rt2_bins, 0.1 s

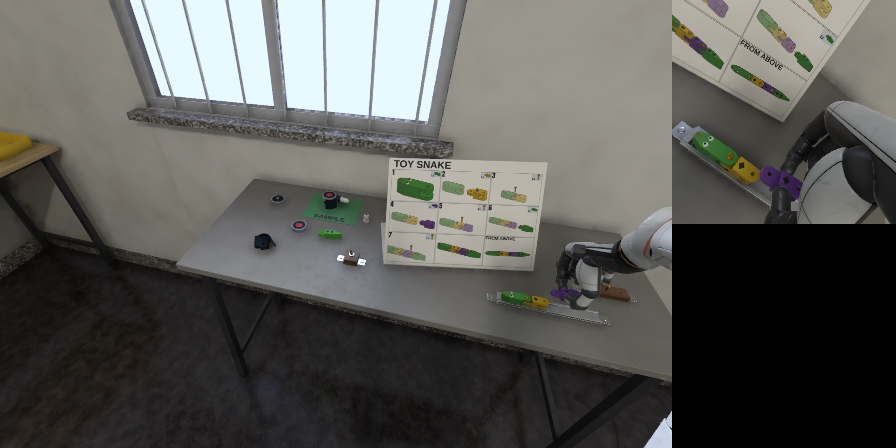R 675 -151 59, -13 -3 -99, 98 14 -13, 6, tips 25 46 154, 25 83 157, 9 64 89, -15 60 80, -31 59 73. Base. Camera 22 186 678, 73 28 -63, 36 -93 0

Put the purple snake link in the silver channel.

0 129 124 122 128 128 124 255 128 128 128 128 128 128 128 128 128 128 128 128 128 128 128 128 128 128
